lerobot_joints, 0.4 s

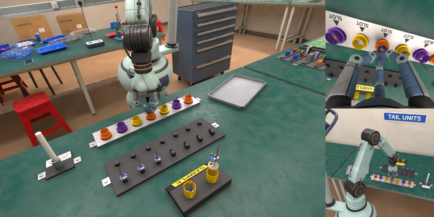R joints 30 20 119 9 31 -109, 348 -217 61, 3 -2 -100, 32 95 -1, 1, tips 0 -8 146, 8 5 147, -7 3 146. Torso joints 227. Base. Camera 853 -441 439, -72 40 -57, 54 84 -9
{"j1.pos": 30.3, "j2.pos": 19.8, "j3.pos": 118.7, "j4.pos": 9.2, "j5.pos": 31.2, "j6.pos": -109.0, "grip.pos": 1, "thumb_x.pos": 0.0, "thumb_y.pos": -8.5, "thumb_z.pos": 146.4, "index_x.pos": 8.0, "index_y.pos": 4.6, "index_z.pos": 146.5, "middle_x.pos": -6.9, "middle_y.pos": 3.3, "middle_z.pos": 146.3, "t1.pos": 226.7, "forward.pos": 0.0, "left.pos": 0.0, "turn_left.pos": 0.0}

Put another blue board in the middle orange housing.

{"j1.pos": 30.8, "j2.pos": 18.0, "j3.pos": 121.5, "j4.pos": 12.4, "j5.pos": 27.3, "j6.pos": -111.9, "grip.pos": 0, "thumb_x.pos": 0.0, "thumb_y.pos": -7.6, "thumb_z.pos": 146.5, "index_x.pos": 6.1, "index_y.pos": 4.5, "index_z.pos": 146.3, "middle_x.pos": -5.2, "middle_y.pos": 2.7, "middle_z.pos": 146.3, "t1.pos": 226.7, "forward.pos": 0.1, "left.pos": 0.0, "turn_left.pos": 0.0}
